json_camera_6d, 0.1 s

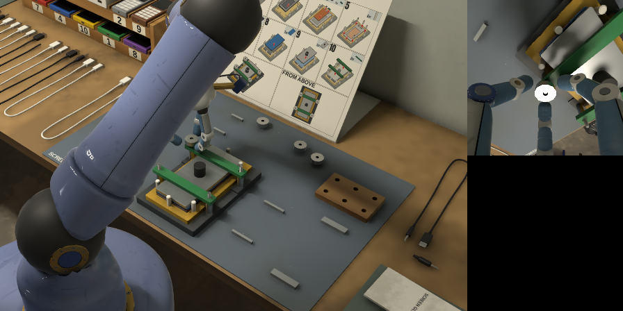R -80 -33 1265, -2 76 65, -39 59 -70, 34, tips 0 -25 147, 22 13 146, -22 12 146. Base. Camera 865, 2 -76 -65
{"arm": {"position": [-0.080, -0.033, 1.265], "rotation": [0.919, 0.270, -0.287, -0.393, 0.594, -0.702], "gripper": 0.034, "thumb": [0.000, -0.025, 0.147], "index": [0.022, 0.013, 0.146], "middle": [-0.022, 0.012, 0.146]}, "base": [0.000, 0.000, 0.000]}

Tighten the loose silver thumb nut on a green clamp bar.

{"arm": {"position": [-0.079, -0.033, 1.265], "rotation": [0.918, 0.271, -0.289, -0.396, 0.593, -0.701], "gripper": 0.014, "thumb": [0.000, -0.013, 0.147], "index": [0.012, 0.007, 0.146], "middle": [-0.012, 0.007, 0.146]}, "base": [0.000, 0.000, 0.000]}
